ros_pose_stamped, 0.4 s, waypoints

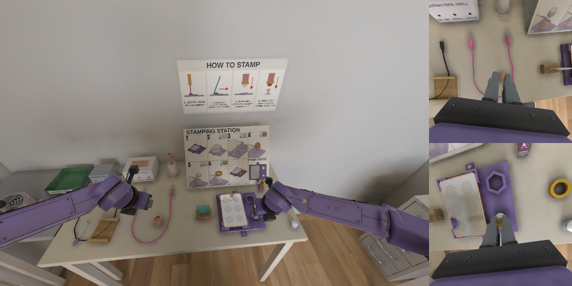R 469 -178 835, 25 13 -96, 8 -99 -12, 11. L 468 250 918, 40 -8 -91, -20 -98 0, 14. Base. Camera 136 0 1466, 78 -1 -62, -1 -100 0
right_pose: {position: {x: 0.4688, y: -0.1784, z: 0.8355}, orientation: {x: -0.989, y: -0.032, z: -0.129, w: 0.063}}
right_gripper: {position: 0.0108}
left_pose: {position: {x: 0.4680, y: 0.2497, z: 0.9184}, orientation: {x: 0.973, y: -0.100, z: 0.208, w: 0.021}}
left_gripper: {position: 0.0140}
base: {forward: 0.0000, left: 0.0000, turn_left: 0.000}

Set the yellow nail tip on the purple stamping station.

right_pose: {position: {x: 0.4692, y: -0.1796, z: 0.8265}, orientation: {x: -0.983, y: -0.025, z: -0.124, w: 0.131}}
right_gripper: {position: 0.0091}
left_pose: {position: {x: 0.4680, y: 0.2496, z: 0.9184}, orientation: {x: 0.973, y: -0.100, z: 0.208, w: 0.020}}
